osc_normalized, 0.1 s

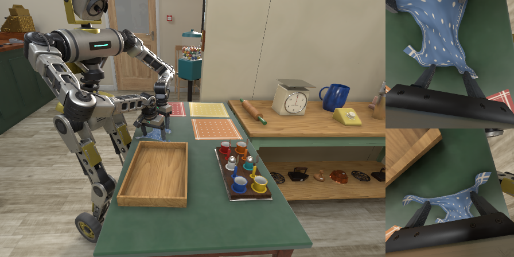R 344 42 15, -3 23 -97, -99 -13 0, 95. L 307 170 14, 0 3 -100, -98 21 0, 66. Base. Camera 909 -700 543, -38 80 -46, 89 45 4

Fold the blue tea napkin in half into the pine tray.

[0.000, 0.000, 0.000, 0.000, 0.000, 0.000, -0.74, 0.006, -0.001, -0.002, 0.008, 0.005, -0.001, -0.15, 0.000, 0.000, 0.000]
